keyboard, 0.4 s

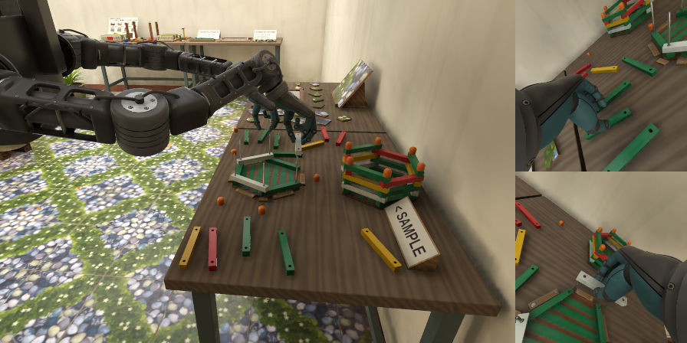R 113 350 836, 1 100 -1, 99 -2 -12, 11, tips 15 33 124, 24 59 125, 6 59 125, -10 42 56. L 23 432 1143, 0 100 0, -97 0 25, 27, tips 15 -26 124, 24 -68 125, 6 -68 125, -10 -40 66. Base. Camera 1280, 0 48 88, 100 1 0

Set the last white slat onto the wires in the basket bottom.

R> f13 w1 x11 L> a3 f26 w1 q1
